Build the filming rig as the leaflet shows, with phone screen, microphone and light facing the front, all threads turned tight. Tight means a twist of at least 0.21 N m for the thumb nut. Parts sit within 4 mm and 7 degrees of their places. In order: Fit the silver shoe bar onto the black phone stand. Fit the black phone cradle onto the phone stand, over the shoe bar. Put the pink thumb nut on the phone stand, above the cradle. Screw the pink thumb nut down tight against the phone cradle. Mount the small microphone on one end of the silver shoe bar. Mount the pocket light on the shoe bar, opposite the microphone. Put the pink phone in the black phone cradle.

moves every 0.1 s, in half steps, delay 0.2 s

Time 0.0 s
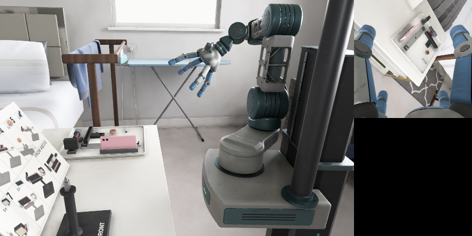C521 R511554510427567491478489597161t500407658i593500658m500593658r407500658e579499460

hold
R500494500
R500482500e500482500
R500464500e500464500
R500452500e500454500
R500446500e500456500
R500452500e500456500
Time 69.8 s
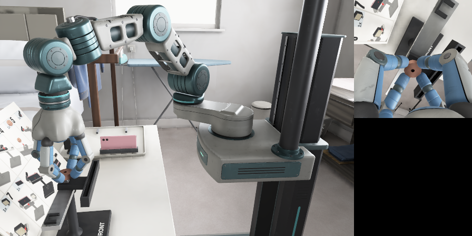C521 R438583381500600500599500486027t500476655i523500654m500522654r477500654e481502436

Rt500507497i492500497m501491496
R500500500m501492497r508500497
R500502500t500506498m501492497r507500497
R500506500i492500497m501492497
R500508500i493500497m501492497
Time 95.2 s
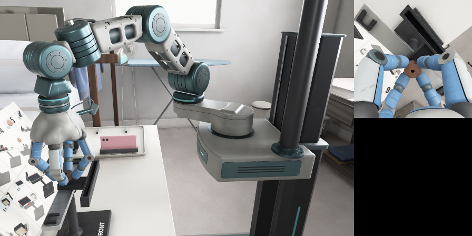C521 R437584381500600500507500400026t500476655i523500655m500521656r478500655e481503436

R503500501500612500500e499504498
R503500501499612498500
R503500501499612498500
R503500498500614500500m499489495
R503500498500612500500m499489495
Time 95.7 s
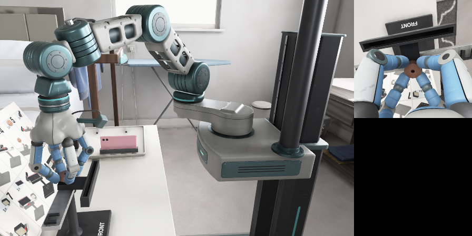C521 R437584381500600500420500440026t500477655i522500655m500521656r478500655e481502436

R503500498499612498500m499489495
R503500498499612498500m499489495
R503500498500612500500i492499497m499489495r510499496e501502497
R503500498500612500500i492499497m499489495r510499496
R502500496500612500500i492499497m499489495r510499496
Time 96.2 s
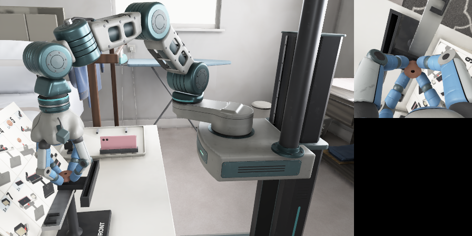C521 R437585381500600500407500537026t500477655i522500655m500521656r478500655e481501436

R502500496499612498500i491499496m499489495
R502500496500612500500i491499496m499489495r510499496
R502500496500612500500i491499496m499489495e500504500
R501500497500612500500i491499496m499489495r509499496
R501500497498606501500i491499496m499489495
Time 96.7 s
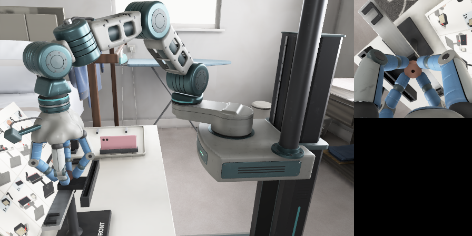C521 R437585381501600501491499600026t500477655i523500655m500521656r479500655e481501435

R501500497498568501500i491499496m499489495
R501500497500526500500i491499496m499489495
R501500497500504500500i491499496m499489495
Ri491499496m499489495
Ri491499496m499489495
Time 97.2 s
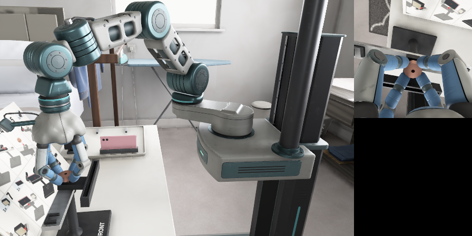C521 R438585381500600500541499591026t500477655i523500655m500521656r479500655e481500435

Rt500502499i496500498m499495498r505500498
Rt500501500i499500500m500501500r501500500
R501500497500496500500t500499500i501500500r499500500
Rt500499500m500501500r499500500
R499500498500492500500
R499500498500484500500
R500500500500458500500
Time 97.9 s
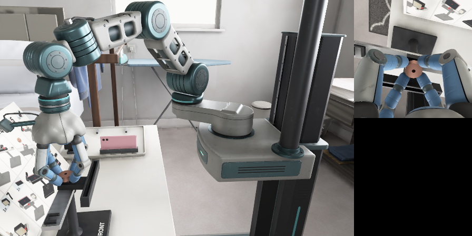C521 R438585381500600500539499592029t500476655i525500656m500524656r477500655e481500435

R500500500500422500500t500501500
R500500500498396501500m500498499
R499500498498388501500i498500499
R500500500500386500500e498510501
R499500498500386500500m500497499
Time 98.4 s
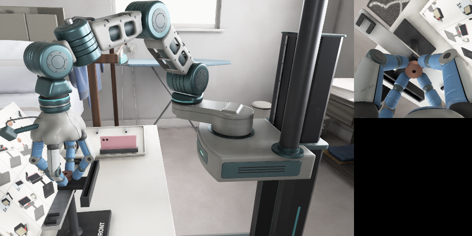C521 R438584381500600500471500596029t500476655i525500656m500524656r477500655e481500435

R499500498500386500500i498500499
R499500498500386500500
R502500499500386500500i498500499m500496498
R502500499500386500500i499500500
R500500500500386500500r501500499e501506502
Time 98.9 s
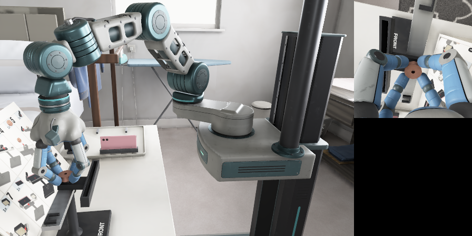C521 R437584381500600500406500535029t500476655i524500655m500524656r476500656e481501435

R501500497500386500500m500496498
R502500499500388500500i501500500m500496498
R502500499500388500500i501500500r502500499
R502500499500386500500m500496499
R502500499500386500500e498510501
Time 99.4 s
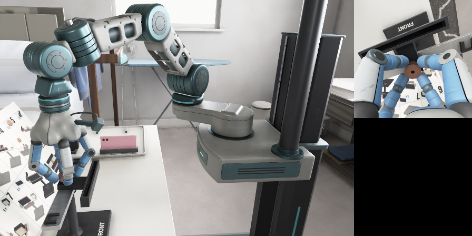C521 R437585381500600500420500439028t500476655i524500655m500523656r476500655e481502436

R502500499501386502500m500496499r503500499
R502500499501386502500
R502500499500386500500t500501499
R502500499500386500500
R501500502500386500500t500502499
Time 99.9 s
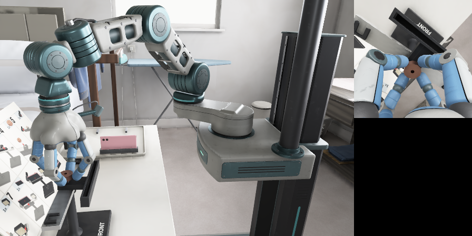C521 R437585381500600500510500400028t500476656i525500655m500522656r476500655e481503436

R500500500500386500500e498508501
R500500500500388500500r503500499
R502500499500388500500
R500500500501386502500t500503499i499500500
R500500500501386502500m500498499r503500500
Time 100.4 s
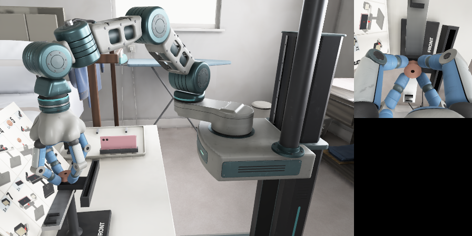C521 R437585381501600500590499456028t500476655i525500656m500522656r477500655e480503436

R500500500498386501500e503502505
R500500500500386500500
R500500500500412500500
R500500500500454500500r502500499
hold
